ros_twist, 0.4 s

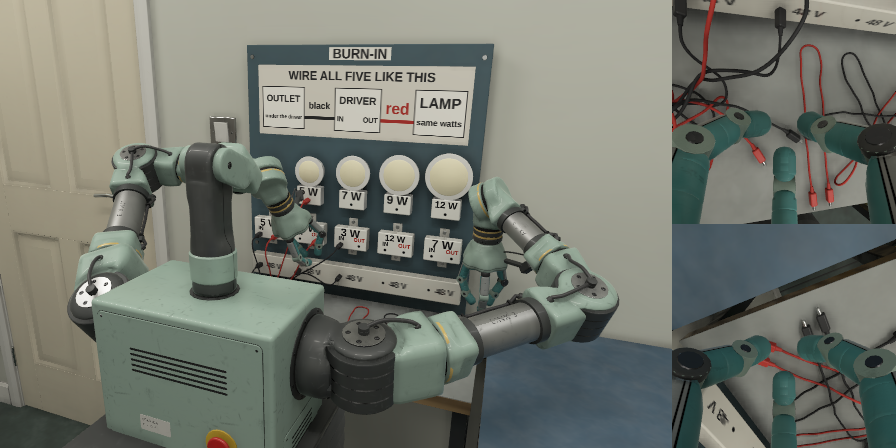R 509 -350 133, 12 -1 -99, -60 80 -8, 24, tips 0 -20 147, 17 10 147, -17 10 147. L 499 54 188, 46 -23 -86, 44 -78 45, 23, tips 0 20 146, 17 -10 147, -17 -9 146. Base. Camera -504 -367 583, 91 32 -28, 34 -94 2

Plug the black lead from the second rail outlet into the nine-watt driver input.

right_twist: {linear: {x: 0.000, y: 0.001, z: 0.000}, angular: {x: 0.00, y: 0.00, z: 0.00}}
right_gripper: {position: 0.024}
right_thumb: {thumb_x: 0.000, thumb_y: 0.000, thumb_z: 0.000}
right_index: {index_x: 0.000, index_y: 0.000, index_z: 0.000}
right_middle: {middle_x: 0.000, middle_y: 0.000, middle_z: 0.000}
left_twist: {linear: {x: -0.028, y: -0.010, z: -0.140}, angular: {x: -0.35, y: 0.26, z: -0.94}}
left_gripper: {position: 0.024}
left_thumb: {thumb_x: 0.000, thumb_y: 0.000, thumb_z: 0.000}
left_index: {index_x: 0.000, index_y: 0.000, index_z: 0.000}
left_middle: {middle_x: 0.000, middle_y: 0.000, middle_z: 0.000}
cmd_vel: {linear: {x: 0.000, y: 0.000}, angular: {z: 0.000}}
